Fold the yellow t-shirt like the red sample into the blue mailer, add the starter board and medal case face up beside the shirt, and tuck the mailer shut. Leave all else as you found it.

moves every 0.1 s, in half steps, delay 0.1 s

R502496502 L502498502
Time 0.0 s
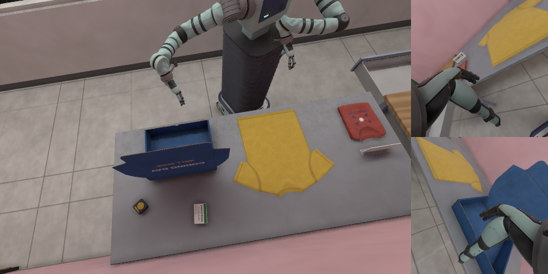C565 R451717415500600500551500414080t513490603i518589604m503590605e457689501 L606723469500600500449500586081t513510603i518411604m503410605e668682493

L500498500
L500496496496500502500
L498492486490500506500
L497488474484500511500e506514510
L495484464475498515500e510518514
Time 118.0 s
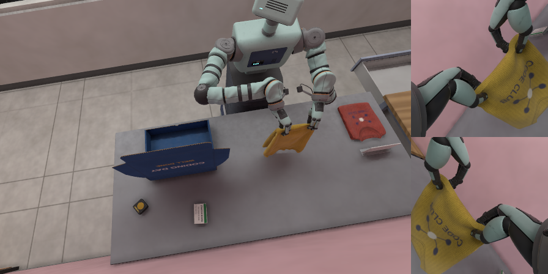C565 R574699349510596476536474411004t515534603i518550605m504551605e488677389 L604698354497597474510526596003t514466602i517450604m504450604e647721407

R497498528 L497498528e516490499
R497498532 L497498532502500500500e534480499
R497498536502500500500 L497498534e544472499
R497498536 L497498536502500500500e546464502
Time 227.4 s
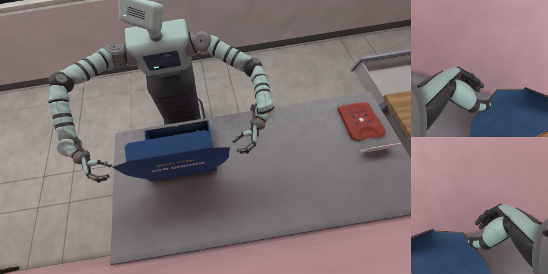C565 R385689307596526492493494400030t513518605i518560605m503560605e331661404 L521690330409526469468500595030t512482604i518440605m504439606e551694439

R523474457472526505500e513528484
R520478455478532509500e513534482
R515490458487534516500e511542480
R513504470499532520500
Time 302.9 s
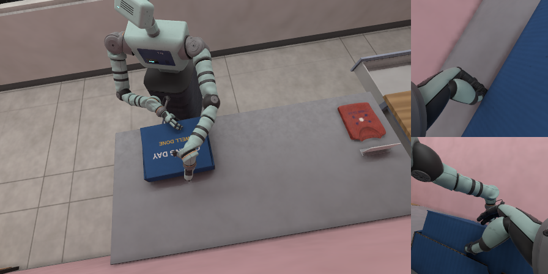C565 R450738384575559471514442419055t510506605i518573605m503574606e354751452 L462753316503597524512476596000t512464604i519457606m504458605e495704396

R499496518520506515500
R499500518516506515500t503498500
R499506516514506514500m500496499
R500512514512506514500m500495499e508494488
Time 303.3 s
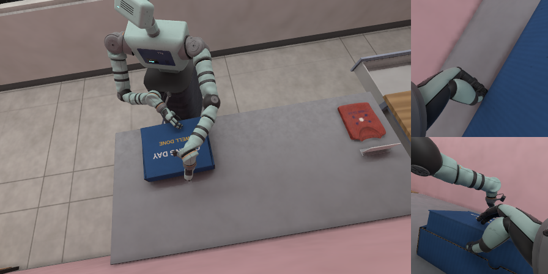C565 R450739387567570476515455412053t511508604i518573605m504576606e356749450 L462753316503597524512476596000t512464604i519457606m504459605e495704396

R502514512508506514500t501498500m500494499e504490486 Lt500497499
R500514510504506514500e502490488
R500514510502506514500m500495500e502492488
R500514508502504512500
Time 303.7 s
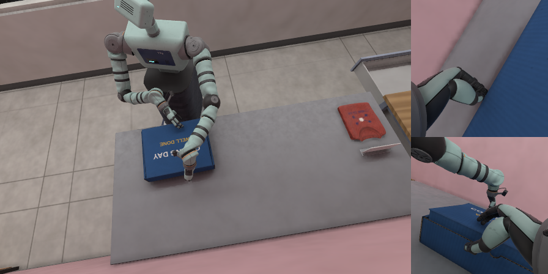C565 R450742389558578477515461409054t512506604i518573605m504573605e358748448 L462753316503597524512476596000t512464604i519457606m504459605e495704396

R500514508502502510500m499496500
R500512506500502506500
R500510504500502504500
R500508504500502504500m500498500
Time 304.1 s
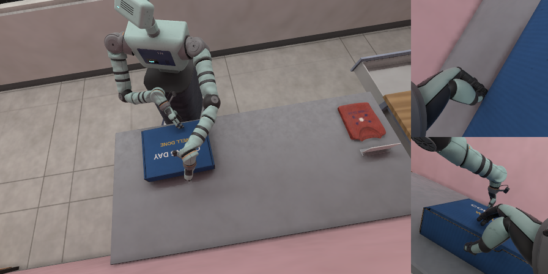C565 R450746390553581475516462409053t512506604i518573605m503571605e359748447 L462753316503597524512476596000t512464604i519457606m504459605e495705396

R500508504500502504500
hold
Rm499499501
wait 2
Rm499500500
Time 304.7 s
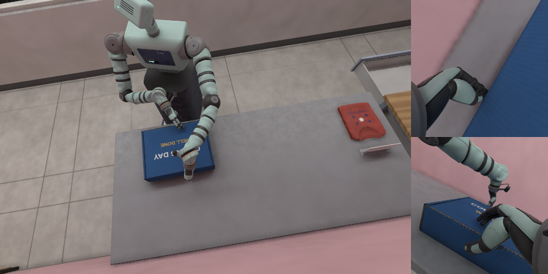C565 R450747391551582475516462409053t512506604i518573605m503571606e360749448 L462753316503597524512476596000t512464604i519457606m504459605e495705396

Li499503499
Rm500501500
hold
R498500502
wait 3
R498494502 L500488500
R498486502t500497500i500502500m500503500 L500476498
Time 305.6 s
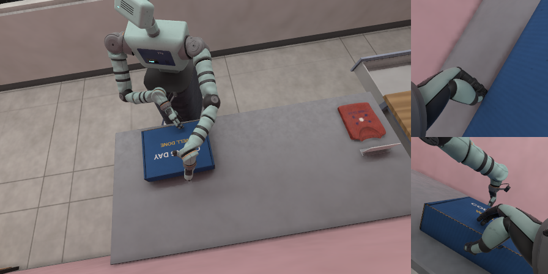C565 R450747391551583475516462409054t512506604i518573605m504572605e360749448 L462753316503597524512476596000t512464604i518457606m504459605e495705396

R496476502t500492500i500508500m500509500 L500464496
R494470504t500487500i500513500m500514500 L500454498498500500500
R492464504t501486499i500513499m500515500e498488486 L502446502496502500500
R490462502e489478474 L506442506494502502500i500502499
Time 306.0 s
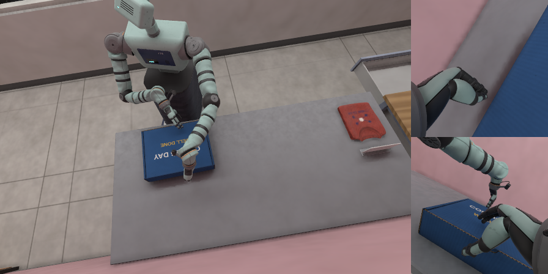C565 R449743391551583475516463409074t512496605i518584606m503583606e360748447 L463745315503597523512477596000t512464604i518457606m504459605e495701395

R488462502i500503499e479470467 L510442510492502502500t500509502i501491502m499489502
R484464499m500501500e473464465 L514444514492502502500t500530503i501470503m499473504
R482468499t500499500e473464467 L515448517492502502500t499541501i501461501m500457501
R484472501e479474477 L515454519494502500500t501538497i499463496m500466499
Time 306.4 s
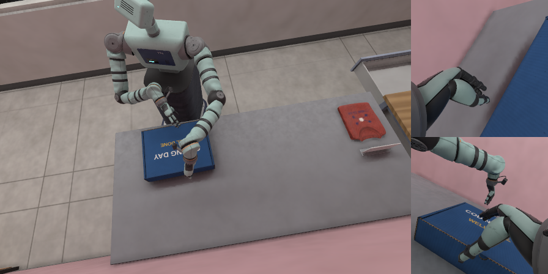C565 R446735390551583475516463409080t513490603i518588605m503590605e357743441 L465733316502599517514483598026t512480607i519440609m503442608e502698396

R486476502 L513464518496502500500
R488482500 L510472514t501511497m500489497
R494490502 L504484510498502500500
hold
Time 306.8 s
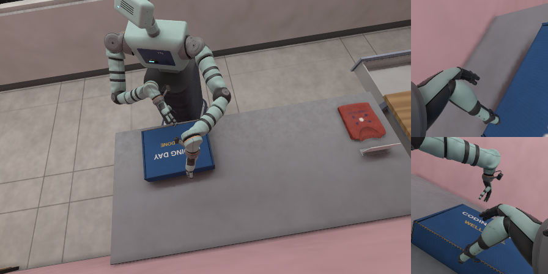C565 R444731390551583475516463409080t513489603i518588605m503590606e354739438 L468727319502599514515486598081t513510603i518411604m503413606e508696398

hold
R498496502
hold
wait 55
R486492500 L510490514
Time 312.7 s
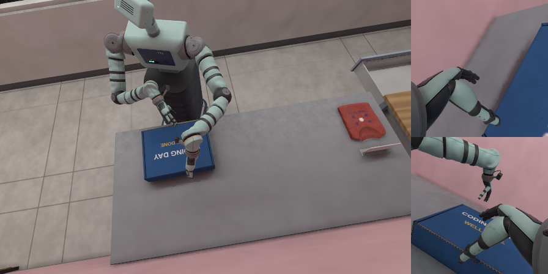C565 R444731390551583475516463409080t513489603i518588605m503590606e354739438 L468727319502599514516486598081t513510603i518411604m503410605e509696398

R470486495 L523482527
R456478493 L535476539
R444472490 L544470548
R432468486 L554466558
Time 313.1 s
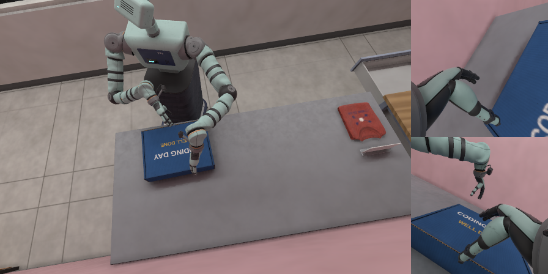C565 R437728388551583475516463409080t513489603i518588605m503590606e349738438 L474724325503599513516487598081t513510603i518411604m503410605e516696401

R427464484 L560464564
R425464483e434466502 L562462564
R424464485 L562460564
R423464483 L562460566
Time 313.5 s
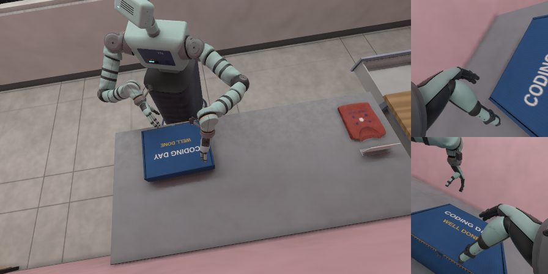C565 R421721384551583475516463409080t513489603i518588605m503590606e336732439 L487717338503599512516487598081t513510603i518411604m503410605e531691411

R423464483 L562462566
R425464483 L562462566
R425464483 L562462564
R430466486 L558464560
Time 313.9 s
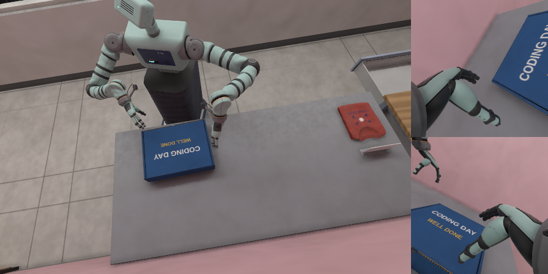C565 R404714380551583475516463409080t513489603i518588605m503590606e323725442 L501709352503599512516487598081t513510603i518411604m503410605e544682426

R438470488 L552468554
R450478488 L541474541
R464484493 L527480531
R480490497 L513488516
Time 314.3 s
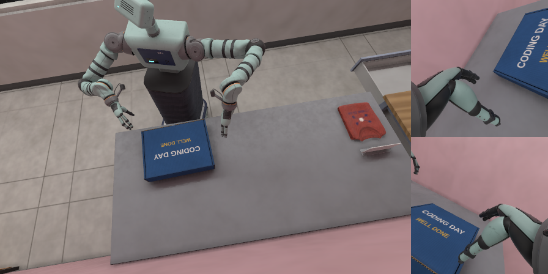C565 R392708377551583475516463409080t513489603i518588605m503590606e314719446 L510703362503599513516487598081t513510603i518411604m503410605e550668442

hold
L502496504
hold
hold
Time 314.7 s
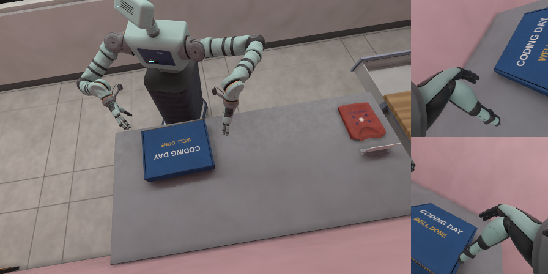C565 R391708377551583475516463409080t513489603i518588605m503590606e312718447 L512703363503599513516486598081t513510603i518411604m503410605e550664445

hold
hold
R498498500
hold
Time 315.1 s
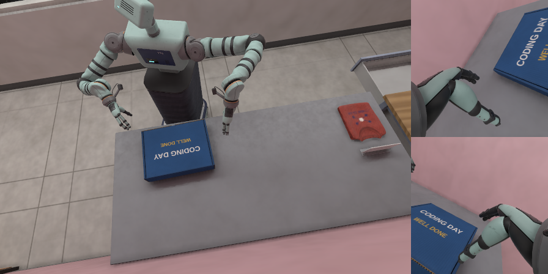C565 R391708377551583475516463409080t513489603i518588605m503590606e312718447 L512703364503599514516486598081t513510603i518411604m503410605e550664445

R498498502
hold
hold
hold
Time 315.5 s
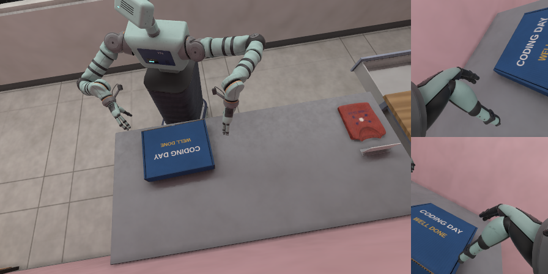C565 R391708376551583475516463409080t513489603i518588605m503590606e312718447 L512703363503599514516486598081t513510603i518411604m503410605e550664445

hold
hold
hold
hold
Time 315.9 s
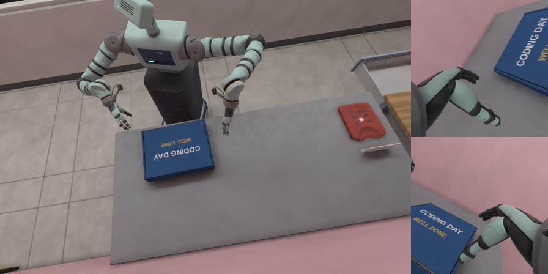C565 R391708376551583475516463409080t513489603i518588605m503590606e312718447 L512703363503599514516486598081t513510603i518411604m503410605e550664445

done
